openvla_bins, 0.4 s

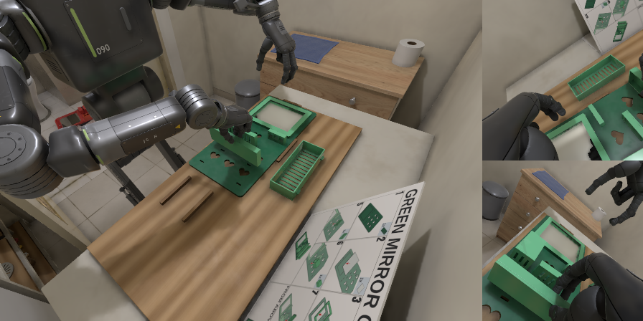R -17 -71 699, 13 60 79, 61 -68 42, 12, tips 16 31 124, 24 58 125, 7 57 125, -10 43 56, -22 42 51. L 94 -265 725, -14 68 72, -77 -53 35, 80, tips 15 1 124, 24 -94 125, 7 -94 125, -10 -40 66, -22 -39 60. Base. Camera 1440, -6 -67 -74

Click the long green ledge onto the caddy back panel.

128 128 128 128 128 128 0 127 128 128 128 128 128 128 128 129 128 128 128 128 128 128 141 116 135 131 169 128 212 128 128 128 128 128 128 128 128 128 128 128 128 128 128 128 128 128 128
